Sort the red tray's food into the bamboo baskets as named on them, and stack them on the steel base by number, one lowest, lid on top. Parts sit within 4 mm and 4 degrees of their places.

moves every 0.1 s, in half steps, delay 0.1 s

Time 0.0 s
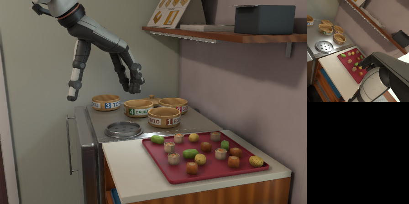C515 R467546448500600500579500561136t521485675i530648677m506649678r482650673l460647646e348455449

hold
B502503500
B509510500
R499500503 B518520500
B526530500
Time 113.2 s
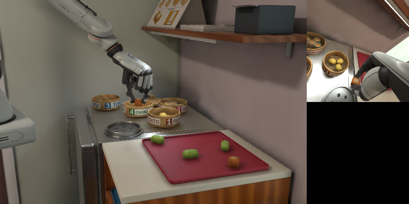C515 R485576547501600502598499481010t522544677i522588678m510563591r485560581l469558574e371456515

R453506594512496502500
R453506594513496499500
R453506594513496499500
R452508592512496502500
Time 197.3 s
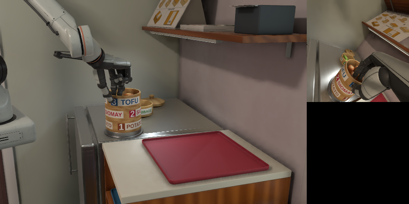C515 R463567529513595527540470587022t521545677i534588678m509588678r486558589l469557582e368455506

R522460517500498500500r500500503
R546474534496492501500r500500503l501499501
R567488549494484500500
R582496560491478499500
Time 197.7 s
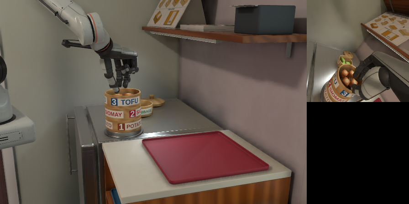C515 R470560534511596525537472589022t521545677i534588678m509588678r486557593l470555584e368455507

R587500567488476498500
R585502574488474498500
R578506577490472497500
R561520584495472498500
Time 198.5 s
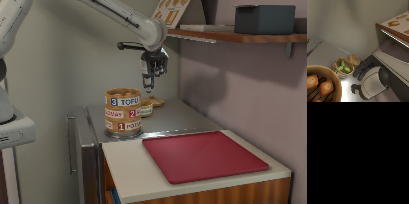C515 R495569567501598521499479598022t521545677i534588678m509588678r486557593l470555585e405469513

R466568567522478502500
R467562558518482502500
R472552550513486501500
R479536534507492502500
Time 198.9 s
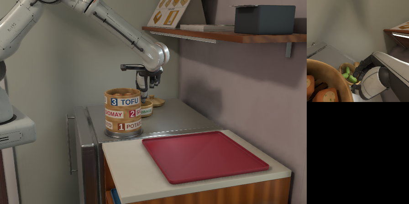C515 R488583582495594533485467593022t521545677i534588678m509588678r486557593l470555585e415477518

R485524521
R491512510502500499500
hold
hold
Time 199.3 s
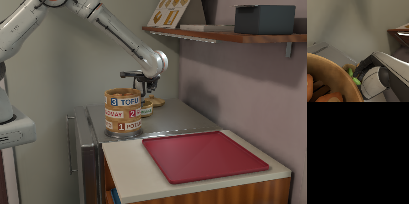C515 R486588586494594535483465592022t521545677i534588678m509588678r486557593l470555585e418480521

hold
hold
R497498499
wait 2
R497516499
R496534500
R496538501
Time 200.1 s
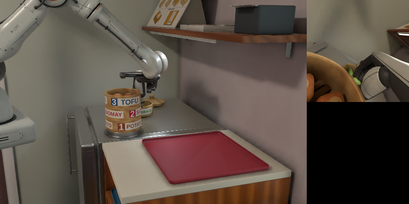C515 R486589586494593535483464592022t521545677i534588678m509588678r486557593l470555585e419480521

R498530501t500504500i500497500m500498500
R499518498t500506500i500495500m500496500
R499508498t500506500i500495500m500496500
Rt500505500i500495500m500496500
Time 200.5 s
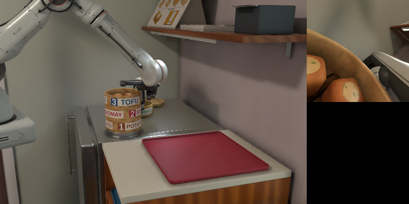C515 R486597586494593535483464592016t521548677i534585678m509586678r486557593l470555585e422484521

R497500499t500505500i500495500m500496500
Rt500505500i500495500m500496500
Rt500500499i500499500m500496501
Rt500499499m500495500
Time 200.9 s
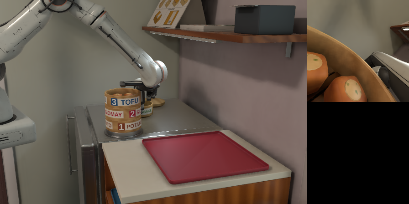C515 R486597586494593535483464592006t521553677i534580679m509581678r486557593l470555585e422484521

Rt501510497i499494498m500497498r500500499l500501499
Rt502521494i498490497m500494496r500500496l500500497
Rt503528490i497487495m499492494l501500496
Rm499490495r500500496l501501496
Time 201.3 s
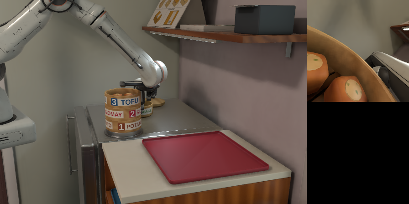C515 R486597586494593535483464592004t522554677i534579678m509580678r486557592l470556583e422484521

R498496501t502524491i497486495m499489494r500500496l501501496
Rr500500496l501501496
Rr500501496
Rt503524491r499501496l500501497
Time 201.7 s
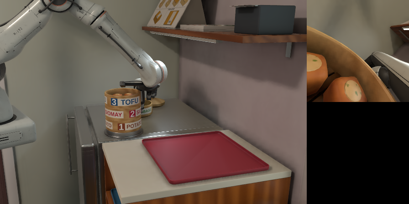C515 R486597586494594535483465592002t521556676i534579678m509580677r486557587l470556578e422484521

hold
Rr499501496l500501497
hold
Rr500502498l500501498
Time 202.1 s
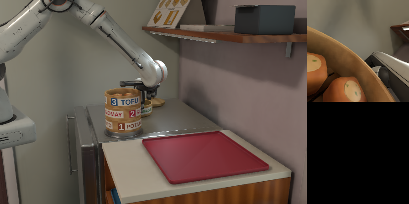C515 R486597586494594535483465592002t521556676i534579678m509580677r486558582l470558575e422484521

hold
R497494499r500502499l500501499
R497492499
R500486500
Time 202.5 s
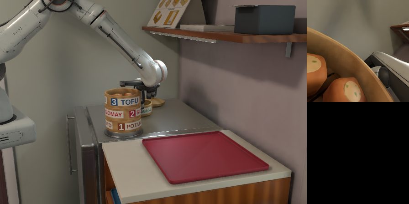C515 R486597586494594535483465592002t521556676i534579678m509580677r486560580l469559573e422484521

R500476500
R497468499
R497462499
R497458499
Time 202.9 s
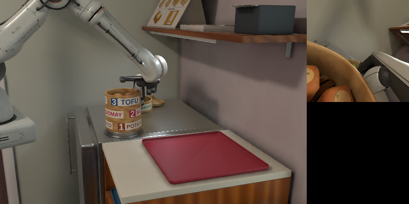C515 R486592586494594535483465592002t521556676i534579678m509580677r486560580l469559573e420482521

R497454499
R494444491503506501500
R492426484503512501500
R486414471500518500500
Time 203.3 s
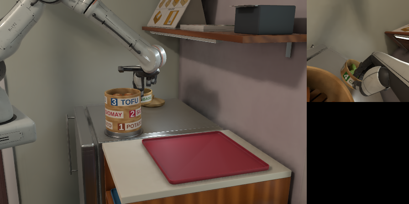C515 R485581585495593535486464592002t521556676i534579678m509580677r486560580l469559573e415477520

R481412456500524500500
R475416441500526500500
R470424428501524502500
R465434421501524502500
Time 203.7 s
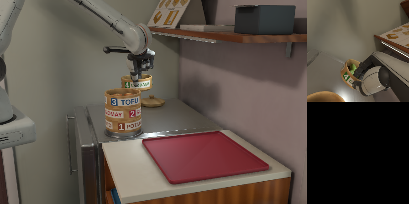C515 R481562575502593536503464593002t521556676i534579678m509580677r486560580l469559573e398464514

R463442418501524502500
R462448414500524500500
R462458410498524501500
R464474413499522503500
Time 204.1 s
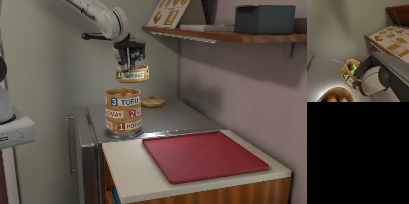C515 R473550556510593535521463591002t521556676i534579678m509580677r486560580l469559573e377457509

R468488424499518503500
R475498441499514503500t504523491r499501499
R483500457499510503500
R490500476498504501500
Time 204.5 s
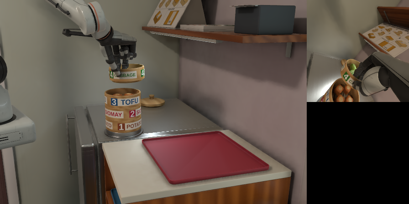C515 R467548541514593534533463587002t521556676i534579678m509580677r486561580l469559572e363455508

R496500491
R499498498498500501500
hold
R500498500
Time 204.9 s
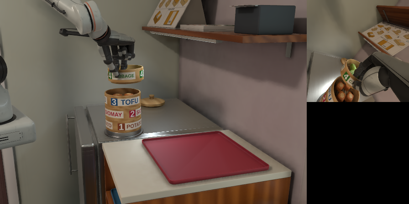C515 R466548539514593533535464587002t521556676i534579678m509580677r485561579l469559572e361455509

hold
hold
R500502500
hold
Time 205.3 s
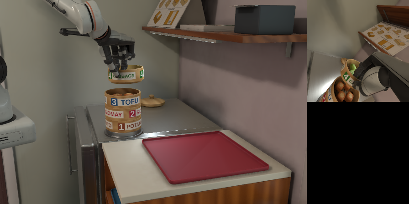C515 R467548539514594533535465587002t521556676i534579678m509580677r485561579l469559572e362455509

hold
hold
R497498493499502503500
R495498483495504504500
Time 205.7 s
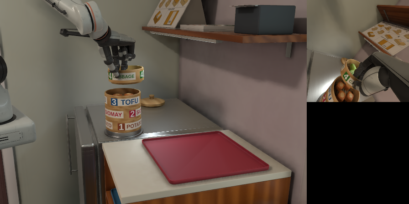C515 R467548539513594532535465587002t521556676i534579678m509580677r485561579l469559572e362455509

R490500469493506505500
R485502461493508505500t504523492i497486494m499488494
R485502461493506503500
R490502469493502503500
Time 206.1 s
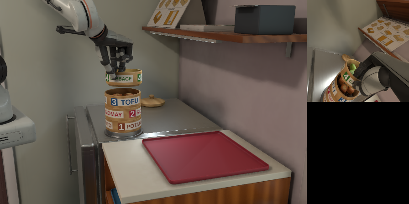C515 R464549532512596527540470587002t521556676i534578678m509580677r485561579l469559572e359454509

R496502484491500506500
R501502497491500506500
R501506502
R500512500
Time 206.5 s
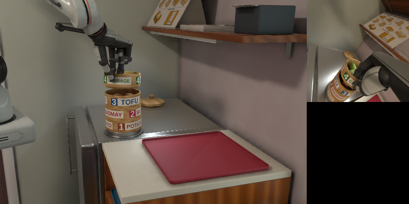C515 R464550528509597521542477588002t521556676i534578678m509580677r485561579l469559572e359454509

R498512501
R499510503
R502508506
R503506507502500499500
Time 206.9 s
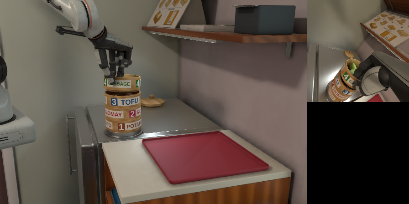C515 R464553529508597521542477588002t521556676i534578678m509580677r485561579l469559572e360454509

R501508502504500499500
R497510497506500498500
R495512493507500497500
R497512493t503517494i498490496m500491496
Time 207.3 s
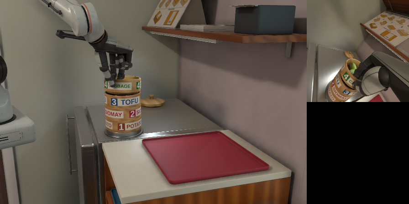C515 R464555529509597524541474587002t521556676i534578678m509580677r485561579l469559572e361455509

R497510493504500499500t501506498i499496499m500497499
R496506495504500499500t500499500i500501500m500501500
R497504497t500499500i500501500
Rt500498500i500502500m500502500
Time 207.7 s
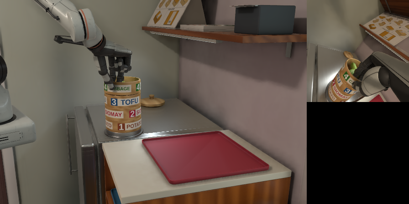C515 R463557528511596527541471586005t521554677i534580679m509582678r485561579l469559572e363455508

Rt500498500m500502500
Rt500493500i500505500m500506500r500499502l500499502
Rt500492500i500507500m500507500l500500504
Rm500504500r500497508l500499505
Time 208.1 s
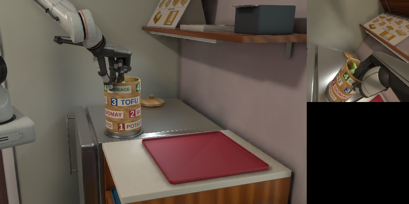C515 R463558528510596527541471586014t521550677i534584678m509586678r485560581l468559573e363455508

R500498500r500498505l502497508
R500494500r501496506
R498480501r501498505l501499503
R499462503l500500503
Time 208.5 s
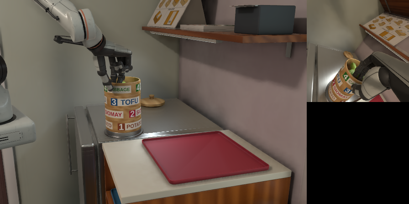C515 R463557528510596527541471586022t521545677i534588679m509589678r486556588l470556582e363455508

R502454510r500500503
R507456523r499501502
R515470554498502501500r499501502l501500501
R523484581496504501500t500497500i500502499m500502500r500501502
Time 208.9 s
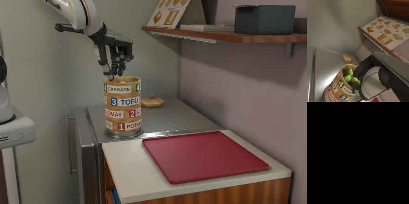C515 R465547532511596526542472586022t521545677i534588678m509588678r486556592l469556584e359454509

R528492599496508501500t500492500i500508499m500508500
R529496607496510501500t500491500i500509500m500508500
R531502610494510502500m500506500
R531508610494510502500i500502500
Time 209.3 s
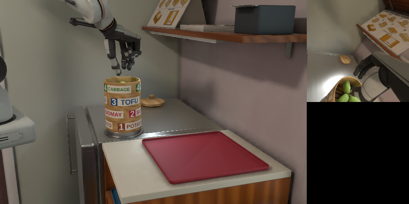C515 R471546553508597521547477585038t521537677i534596678m509596678r486557594l470556584e358454510

R529514607496510501500
R528520605496510500500
R528530605496510500500
R528536603497510499500
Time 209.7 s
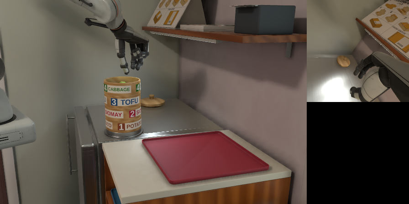C515 R477550576506599515554484583040t521536677i534597678m509597678r486557594l470556584e366455512

R527540601496510500500
R527542601496510500500
R528542599496508501500
R528544599496508501500
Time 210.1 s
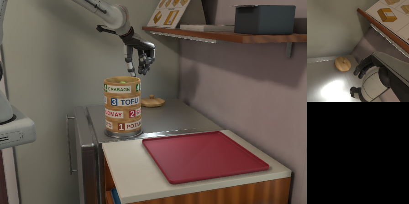C515 R484559598505599510560489579040t521536677i534597678m509597678r486557594l470556584e378458520

R528544599496510500500
R527542601496510500500
R527542601496510501500
R526544599496508501500
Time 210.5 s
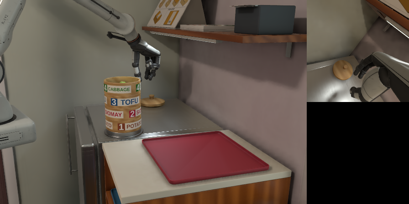C515 R490569620502600504566495575040t521536677i534597678m509597678r486557594l470556584e391465533

R525548597496508500500
R525550591497508499500
R522550577497508499500
R516548558
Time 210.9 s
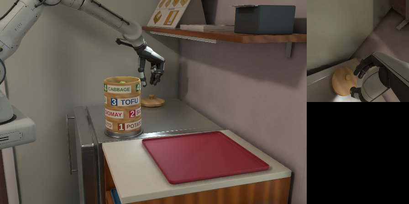C515 R496579640500600500570500571040t521536677i534597678m509597678r486557594l470556584e402477549

R509540535501502497500
R506532515
R501518504
R500504500502500499500
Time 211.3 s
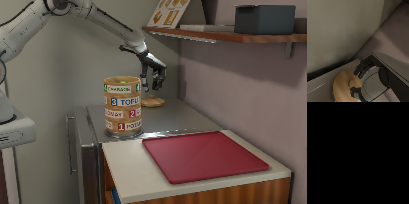C515 R498588648500600499572501570040t521536677i534597678m509597678r486557594l470556584e407486556

hold
hold
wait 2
R500498496
R500496496
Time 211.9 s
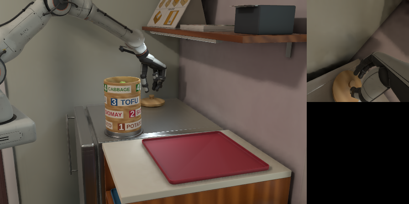C515 R498588648500600499572500570040t521536677i534597678m509597678r486557594l470556584e407486556

R499496496
hold
hold
R499498498
R499508498
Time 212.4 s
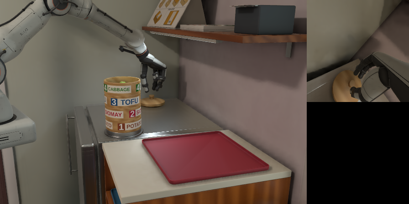C515 R498588647500600499572500570040t521536677i534597678m509597678r486557594l470556584e407486556

R499526496
R500536496
R500534496
R499524496t501506500i500496500m500495500
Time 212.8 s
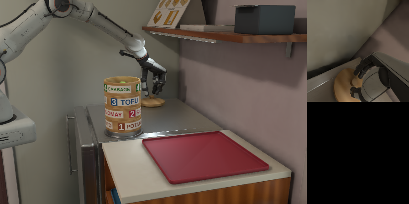C515 R498594647500600499572501570040t521536677i534597678m509597678r486557594l470556584e408488557

R499514498
R499506498i500496500m500495500
Rt500504500i500496500m500495500
Rt500504500i500496500m500495500
